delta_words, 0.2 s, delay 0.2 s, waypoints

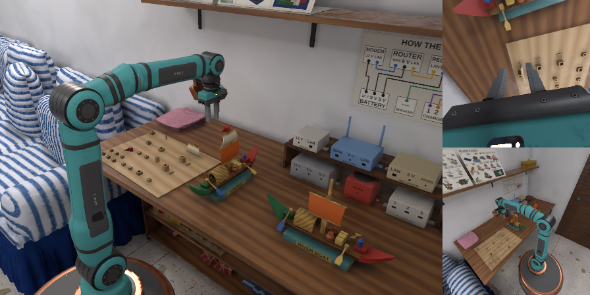R -40 596 1342, 1 100 0, -68 0 -73, 36. Base. Camera 1609, 0 48 88, 100 1 0

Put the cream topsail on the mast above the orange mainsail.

R left 68 down 71 away 71 ccw 2 B500500500
